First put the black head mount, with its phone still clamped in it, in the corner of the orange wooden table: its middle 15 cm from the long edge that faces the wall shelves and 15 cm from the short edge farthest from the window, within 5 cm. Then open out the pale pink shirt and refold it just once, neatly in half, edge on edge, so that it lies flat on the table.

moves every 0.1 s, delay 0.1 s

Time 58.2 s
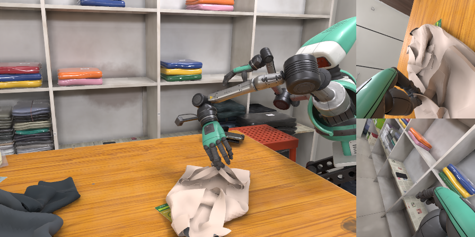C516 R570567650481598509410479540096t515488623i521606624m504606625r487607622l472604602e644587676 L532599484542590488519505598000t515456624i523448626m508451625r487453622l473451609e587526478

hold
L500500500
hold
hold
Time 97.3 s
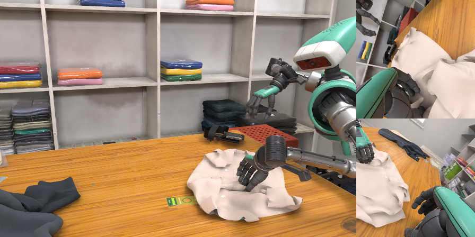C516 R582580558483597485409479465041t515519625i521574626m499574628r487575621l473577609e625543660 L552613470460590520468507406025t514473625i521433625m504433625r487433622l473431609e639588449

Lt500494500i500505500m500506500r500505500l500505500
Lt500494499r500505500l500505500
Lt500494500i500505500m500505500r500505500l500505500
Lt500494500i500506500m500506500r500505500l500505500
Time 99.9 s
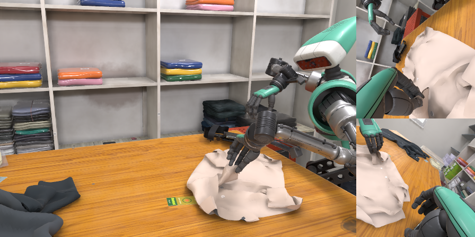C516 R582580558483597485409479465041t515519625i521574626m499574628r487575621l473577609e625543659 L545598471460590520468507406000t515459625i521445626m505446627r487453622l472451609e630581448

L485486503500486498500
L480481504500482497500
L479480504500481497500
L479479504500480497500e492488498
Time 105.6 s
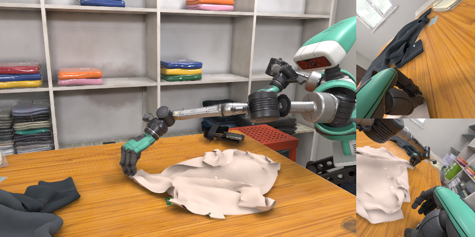C516 R582580558483597485409479465041t515519625i521574626m499574628r487575621l473577609e625543659 L457613497486598490581517555000t518456624i521443627m505446627r487453622l472451609e567556498

hold
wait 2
Lt502466480i498525489m500512493r500497500l499497500
Lt499490493i500508495m499499496r500488501l498491501
Lt497514500i500490499m499489498r499477502l499480500
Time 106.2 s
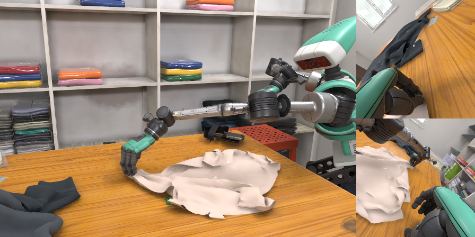C516 R582580558483597485409479465041t515519625i521574626m499574628r487575621l473577609e625543660 L457613497486598490581517555000t519456624i522442627m505445627r487451622l472449609e567556498

Lt496520501i499486500m500487499r500485500l500483500
Lt496523502i499487499m500486501r501492499l501490499
Lt499512501i500495499m500493500r501496498l501495499
Li500500499m500498500l501497500
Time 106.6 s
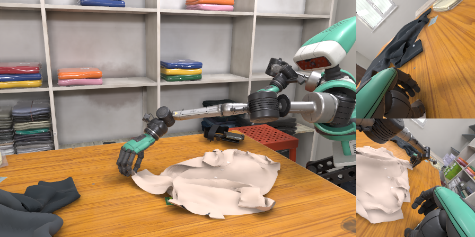C516 R582580558483597485409479465041t515519625i521574626m499574628r487575621l473577609e625543660 L457613497486598490581517555029t515474624i521430626m504431625r488434622l472431609e567556498

L500499500m500501500
L500487500i500501500
L501470500
L510457502500501499500t500499500
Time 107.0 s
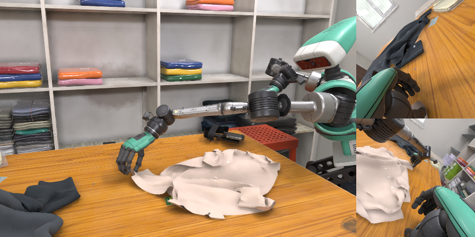C516 R581580558483597485409479465041t515519625i521574626m499574628r487575621l473577609e625543660 L457608497486598490581517555032t515477625i521430625m504431625r488430621l473428609e567554497

L523456505499502498500
L536464508499503496500
L545474509499503495500
L550479510499503494500
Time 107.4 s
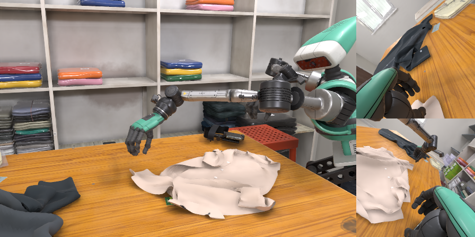C516 R582580558483597485409479465041t515519625i521574626m499574628r487575621l473577609e625543660 L467594499488599489584515553031t515476625i521431625m504431625r488430621l473428609e572546488

L551481511499504494500t500501500i500499500m500499500r500499500l500499500e525498464
L552483513499504494500t500503500i500497500m500497500r500497500l500497500
L553486513499503494500
L554490514499502494500
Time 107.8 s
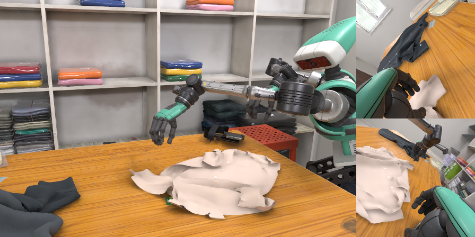C516 R582580558483597485409479465041t515519625i521574626m499574628r487575621l473577609e625543660 L491586504495599488587510548035t515478625i521428625m504428625r488428621l473426609e584544470

L554495515499502494500
L554499516499502494500
L554500516499501494500
L554500516499501494500
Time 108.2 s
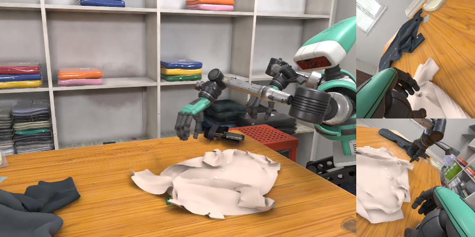C516 R582580558483597485409479465041t515519625i521574626m499574628r487575621l473577609e625543660 L510585508500599486589506545036t515479625i521428625m504428625r488427621l473426609e590546464

L554500516499501494500
L547500514499501495500
L538500511500500496500
L524501507500500497500
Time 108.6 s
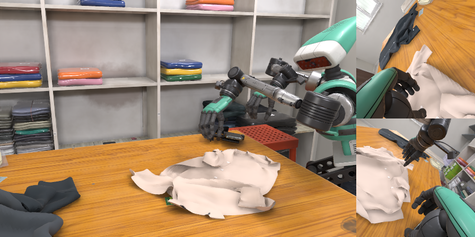C516 R582580558483597485409479465041t515519625i521574626m499574628r487575621l473577609e625543660 L532585514506599485590502544036t515479625i521428625m504428625r488427621l473426609e595550459

L511501503
hold
L500500500
Lm500499500r500499500l500499500
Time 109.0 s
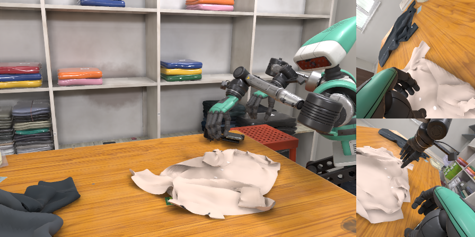C516 R582580558483597485409479465041t515519625i521574626m499574628r487575621l473577609e625543660 L535585515507599484590500544036t515479625i521428625m504428625r488427621l473426609e595550459

L500501500499504500500t500504500i500496500m500496500r500496500l500496500
L500503500499509501500l500496500
L501505500499514503500
L501507500499517503500
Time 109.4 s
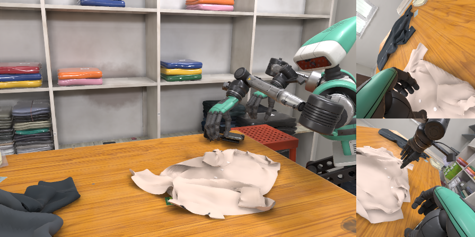C516 R582580558483597485409479465041t515519625i521574626m499574628r487575621l473577609e625543659 L535586515505598483593501537043t515482625i521424625m504424625r488424621l473422609e596551458

L501508499498518503500
L501508499498518503500
L501507500498518504500
L501507500498518504500
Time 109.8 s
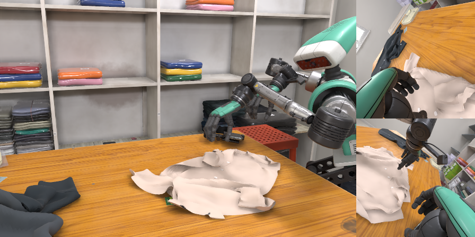C516 R582580558483597485409479465041t515519625i521574626m499574628r487575621l473577609e625543660 L535589515494598480599508509044t515483625i521424625m504424625r488423621l473421609e603562453

L501508499498518504500
L501508499499519503500
L501508499499519503500e522522494
L500507499498518503500
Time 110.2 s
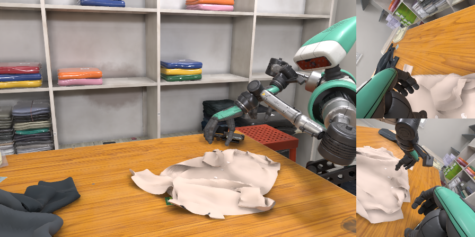C516 R582580558483597485409479465041t515519625i521574626m499574628r487575621l473577609e625543660 L535592514484597481598513483044t515483625i521424625m504424625r488423621l473421609e611572450

L501508499498518503500
L500507499499518504500
L501508499499518504500
L501508499498519503500
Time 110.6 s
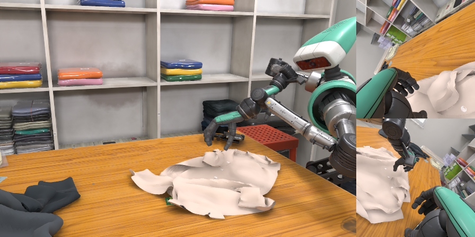C516 R582580558483597485409479465041t515519625i521574626m499574628r487575621l473577609e625543660 L534595514476596483591516461044t515483625i521424625m504424625r488423621l473421609e617577449

L501508499498519503500
L500508499498519503500
L501508499499518503500
L501508499499518503500
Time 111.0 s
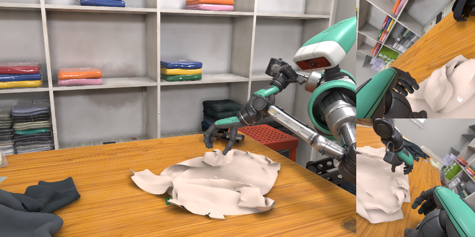C516 R582580558483597485409479465041t515519625i521574626m499574628r487575621l473577609e625543660 L534599514467594489575519436044t515483625i521424625m504424625r488423621l473421609e626585449

L501507499499517503500
L500507498498516503500
L500510499499511502500
L500514500e507499499
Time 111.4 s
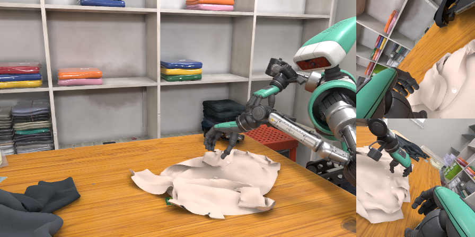C516 R582580558483597485409479465041t515519625i521574626m499574628r487575621l473577609e625543660 L534601514461592495560520422044t515483625i521424625m504424625r488423621l473421609e629587449

L500517500500501500500e506501500
L500518500e506501500
L500518500
L501518500
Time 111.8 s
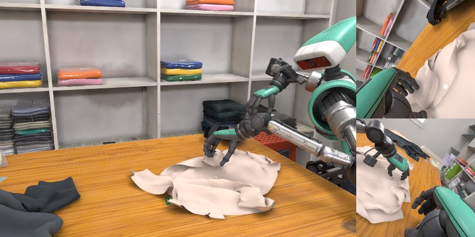C516 R582580558483597485409479465041t515519625i521574626m499574628r487575621l473577609e625543659 L534609514461592496558521421044t515483625i521424625m504424625r488423621l473421609e632588450

L501513500
hold
hold
hold
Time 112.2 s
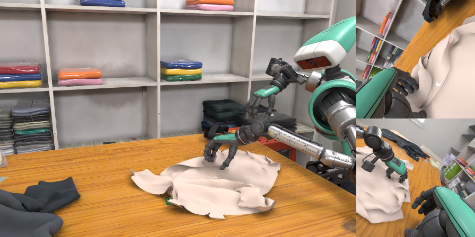C516 R582580558483597485409479465041t515519625i521574626m499574628r487575621l473577609e625543660 L534612514461592495558521421044t514482624i521424625m504424625r488423621l473421609e633588450

Lt502501500
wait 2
L499501500t503501500
L498500501t502497500i500503500m500504500r500503500l500502500
Lt501495500i500505500m500505500r500505500l500504500
Lm500505500
Lt501496500i500505500m500505500r500505500l500504500
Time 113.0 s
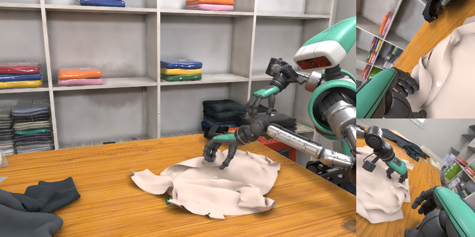C516 R582580558483597485409479465041t515519625i521574626m499574628r487575621l473577609e625543659 L534612514461592495558520421037t514480624i521427625m504428625r488427621l473424609e632588450

Lt501496500i500505500m500505500r500504500l500504500
Li500505500m500505500r500504500l500504500
Lt501496500i500505500m500505500r500504500l500504500
Lt500496500i500505500m500505500r500504500l500505500
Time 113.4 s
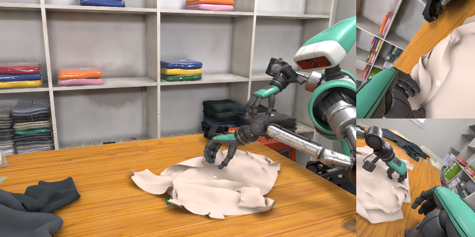C516 R582580558483597485409479465041t515519625i521574626m499574628r487575621l473577609e625543659 L534612514461592495558521421029t515476624i521432625m504433625r488432621l473428609e632588450

Lt500496500i500505500m500505500r500504500l500505500
Lt500496500i500505500m500505500r500504500l500505500
Lt501496500i500505500m500505500r500504500l500505500
Lt501496500i500505500m500505500r500504500l500505500
